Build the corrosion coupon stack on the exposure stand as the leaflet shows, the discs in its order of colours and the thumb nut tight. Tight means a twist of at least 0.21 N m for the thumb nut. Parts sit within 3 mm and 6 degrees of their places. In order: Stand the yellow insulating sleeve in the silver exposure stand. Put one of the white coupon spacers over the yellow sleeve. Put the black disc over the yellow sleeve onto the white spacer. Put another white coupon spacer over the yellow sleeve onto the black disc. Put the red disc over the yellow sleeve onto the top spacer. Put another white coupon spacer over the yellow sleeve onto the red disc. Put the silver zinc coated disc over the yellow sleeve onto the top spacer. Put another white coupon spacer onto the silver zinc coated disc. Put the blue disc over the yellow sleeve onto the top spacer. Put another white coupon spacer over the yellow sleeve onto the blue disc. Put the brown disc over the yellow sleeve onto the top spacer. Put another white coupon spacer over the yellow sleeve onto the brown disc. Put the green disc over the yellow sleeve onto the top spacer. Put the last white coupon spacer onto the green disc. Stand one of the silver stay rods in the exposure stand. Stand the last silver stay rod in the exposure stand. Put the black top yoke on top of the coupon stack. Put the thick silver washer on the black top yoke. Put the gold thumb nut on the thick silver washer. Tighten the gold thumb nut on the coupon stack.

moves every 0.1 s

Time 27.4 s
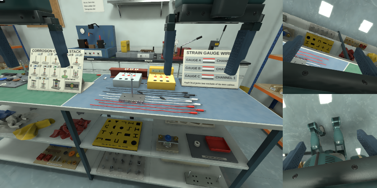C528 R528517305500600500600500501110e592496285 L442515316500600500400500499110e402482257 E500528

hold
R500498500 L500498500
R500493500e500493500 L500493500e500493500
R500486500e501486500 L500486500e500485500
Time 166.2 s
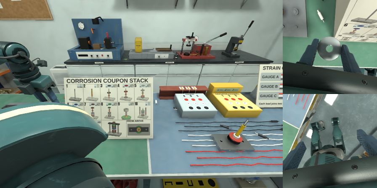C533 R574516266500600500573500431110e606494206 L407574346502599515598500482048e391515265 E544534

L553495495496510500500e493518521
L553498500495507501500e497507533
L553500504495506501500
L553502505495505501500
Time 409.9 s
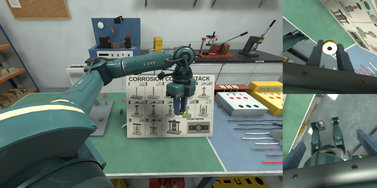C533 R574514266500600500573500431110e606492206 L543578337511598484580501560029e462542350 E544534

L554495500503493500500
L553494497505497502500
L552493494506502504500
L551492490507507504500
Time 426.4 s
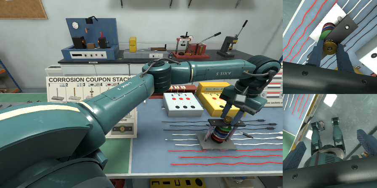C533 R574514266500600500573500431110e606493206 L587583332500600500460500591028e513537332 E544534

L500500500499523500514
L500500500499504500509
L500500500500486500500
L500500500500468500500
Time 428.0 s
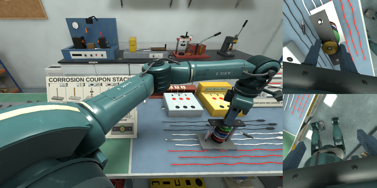C533 R574514266500600500573500431110e606493206 L587583332500600500450500413037e512537332 E544534

L500500500500450500500
L500500500500449500500
L500500500501449501500
L500500500501449501500
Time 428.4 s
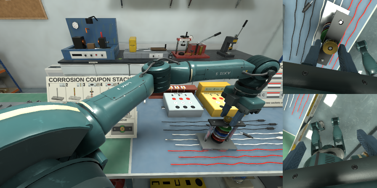C533 R574514266500600500573500431110e606493206 L587583332500600500525500403037e513537332 E544534

L501500500501449500500
L500500500501449500500
L500500500501449500500
L500500500500450500500
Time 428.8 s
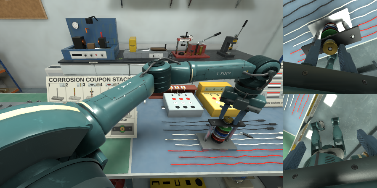C533 R574514266500600500573500431110e606493206 L587583332500600500586500449037e513537332 E544534

L500500500500450500500
L500500500501449500500
L500500500501449501500
L500500500500449500500
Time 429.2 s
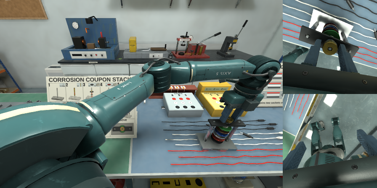C533 R574514266500600500573500431110e606493206 L587583332500600500597500524037e513537332 E544534

L500500499501449500500e500504500
L500500500501449500500
L500500500500451501500
L500500500500463500500
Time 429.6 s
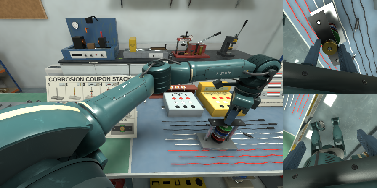C533 R574513266500600500573500431110e605492206 L587583332500600500553500585037e513537332 E544534

L500500500500476500500
L500500500500488500500
L500500500
hold
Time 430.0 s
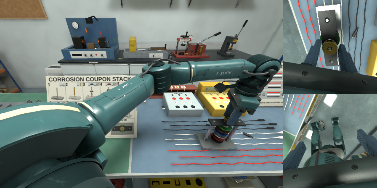C533 R574513266500600500573500431110e605492206 L587583332500600500532500595037e513537332 E544534

hold
L500500500500508500481
L500500500500519500500
L500500500500533500500
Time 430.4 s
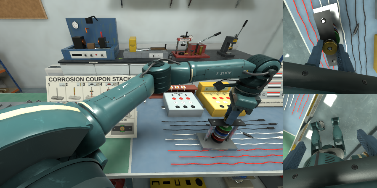C533 R574513266500600500573500431110e605492206 L587583332500600500551500586029e513537332 E544534

L500500500500545500500
L500500500499550500500
L500500500499551500500
L500500500499551500500
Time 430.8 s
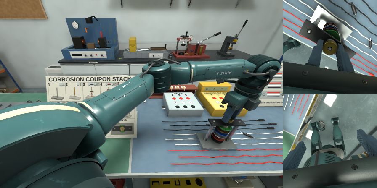C533 R574513266500600500573500431110e605492206 L587583332500600500596500527029e513537332 E544534

L500500500499551500500
L500500500499551500500
L499500500499550500500
L499500500499551500500
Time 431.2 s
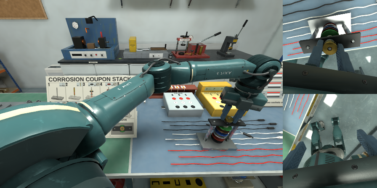C533 R574513266500600500573500431110e605492206 L587583332500600500588500452029e513537332 E544534

L499500500499551500500
L499500500499551500500
L499500500499551500500
L499500500499551500500
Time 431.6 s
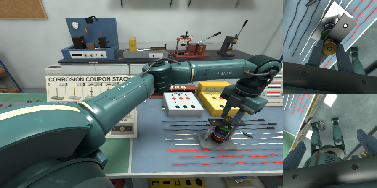C533 R574513266500600500573500431110e605492206 L587583332500600501528501404029e513537332 E544534

L499500500498551500500
L499500500498550500500
L499500500498550500500
L499500500498551500500
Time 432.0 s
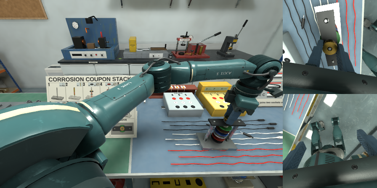C533 R574513266500600500573500431110e605492206 L587583332500600500453501412029e513537332 E544534

L499500500498551500500
L499500500499551501500
L499500500499551501500
L499500500499551501500
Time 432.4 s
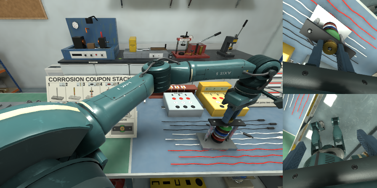C533 R574513266500600500573500431110e605492206 L587583331501600500404501471029e512537332 E544534

L499500500499551501500
L499500500499551501500
L499500500499551501500
L500500500499551500500
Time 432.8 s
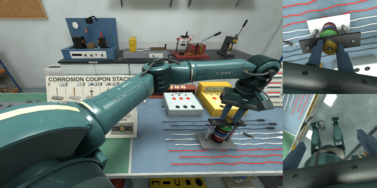C533 R574513266500600500573500431110e605492206 L587583331500600500411500546029e512537332 E544534

L500500500499551500500
L500500500499551500500
L500500500499549500500
L500500500499537500500
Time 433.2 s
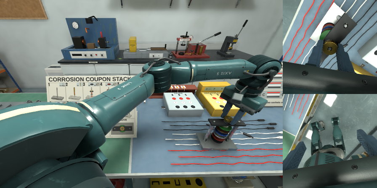C533 R574513266500600500573500431110e605492206 L587583332500600500466500594029e513537332 E544534

L500500500499523500514
L500500500499504500508
L500500500500486500500
L500500500500468500500
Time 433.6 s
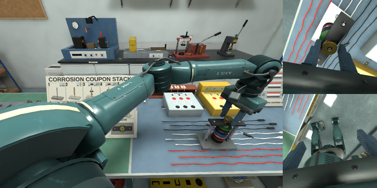C533 R574513266500600500573500431110e605492206 L587583332500600500462500593037e513537332 E544534

L500500500500455500500
L500500500500450500500
L500500500501449500500
L500500500501449500500
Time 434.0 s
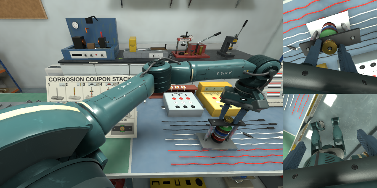C533 R574513266500600500573500431110e605492206 L587583332500600500409500541037e513537332 E544534

L500500500501450500500
L500500500500449500500
L500500500500449500500
L500500500501449500500
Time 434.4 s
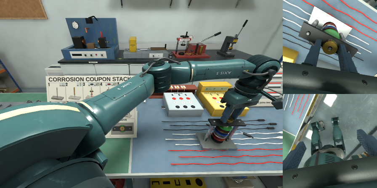C533 R574513266500600500573500431110e605492206 L587583332500600499406500465037e513537332 E544534

L500500500501449500500
L500500500501449500500
L500500500501450500500
L500500500500449500500
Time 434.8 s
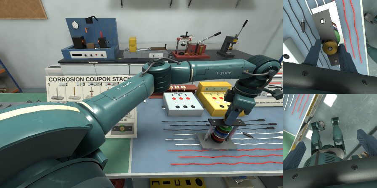C533 R574513266500600500573500431110e605492206 L587583332500600500458500409037e513537332 E544534

L500500500500449500500
L500500500501449501500
L500500500501449501500
L500500500501450500500
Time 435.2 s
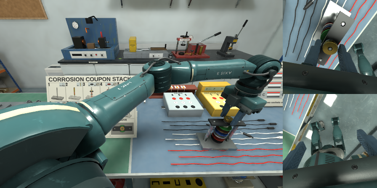C533 R574513266500600500573500431110e605492206 L587583332500600500535500406037e513537332 E544534

L500500500501449500500
L500500500501449500500
L500500499501449500500
L500500500500450500500
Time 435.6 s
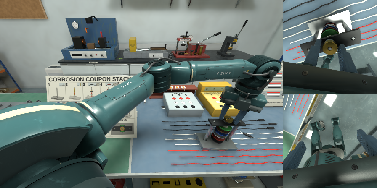C533 R574513266500600500573500431110e605492206 L587583331500600500591500458037e513537332 E544534

L500500500500450500500
L500500500501449500500
L500500500501449500500
L500500500500449500500
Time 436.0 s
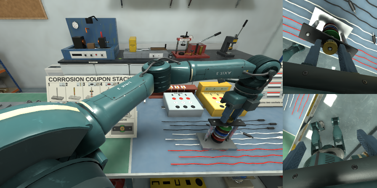C533 R574513266500600500573500431110e605492206 L587583332500600500594500533037e512537332 E544534

L500500500500449501500
L500500500501449501500
L500500500501451500500
L500500500500463500500e501504500
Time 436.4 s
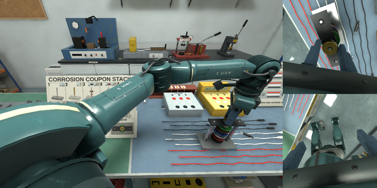C533 R574513266500600500573500431110e605492206 L587583332500600500547500588037e513537332 E544534

L500500500500476500500
L500500500500488500500
hold
hold
hold
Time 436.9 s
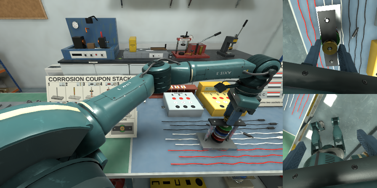C533 R574513266500600500573500431110e605492206 L587583332500600499533500594037e513537332 E544534

L500501500500508500481
L500501500500518500500
L500500500500533500500
L500500500500545500500
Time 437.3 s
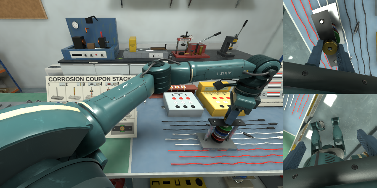C533 R574513266500600500573500431110e605492206 L587583332500600500558500581029e513537332 E544534

L500500500499550500500
L500500500499551500500
L500500500499551500500
L500500500499551500500
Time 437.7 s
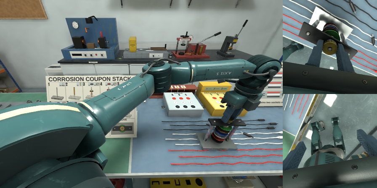C533 R574513266500600500573500431110e605492206 L587583332500600500598500518029e513537332 E544534

L500500500499551500500
L499500500499551500500
L499500500499551500500
L499500500499551500500
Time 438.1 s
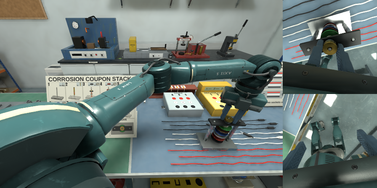C533 R574513266500600500573500431110e605492206 L587583332500600500583500444029e513537332 E544534

L500500500499551500500
L500500500499551500500
L499500500499551500500
L499500500498551500500
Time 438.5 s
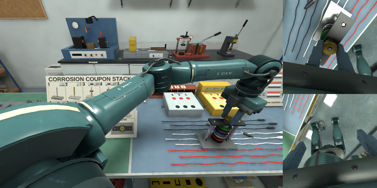C533 R574513266500600500573500431110e605492206 L587583332500600501519501402029e513537332 E544534

L499500500498551500500
L499500500498550500500
L499500500498550500500
L499500500498551500500
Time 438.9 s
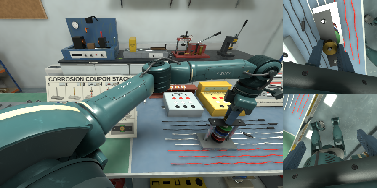C533 R574513266500600500573500431110e605492206 L587583332500600501445501417029e512537332 E544534

L499500500498551500500
L499500500499551501500
L499500500499551501500
L499500500499551501500
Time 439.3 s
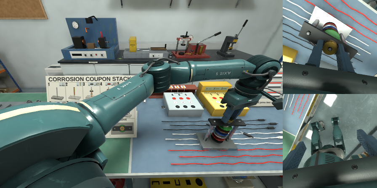C533 R574513266500600500573500431110e605492206 L587583331501600500402501480029e512537332 E544534

L499500500499551501500
L499500500499551501500
L499500500499550501500
L499500500499551500500
